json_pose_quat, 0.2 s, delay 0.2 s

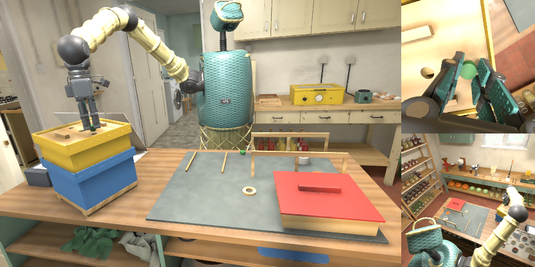R 836 -464 304, 0 -1 -100, 87 50 0, 24. Base. Camera 1518 -21 497, -94 -10 -34, -8 99 -7
{"arm": {"position": [0.836, -0.464, 0.304], "rotation": [0.002, 0.501, 0.866, -0.002], "gripper": 0.024}, "base": [0.000, 0.000, 0.000]}

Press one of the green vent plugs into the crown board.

{"arm": {"position": [0.836, -0.464, 0.292], "rotation": [0.011, 0.501, 0.866, -0.007], "gripper": 0.015}}
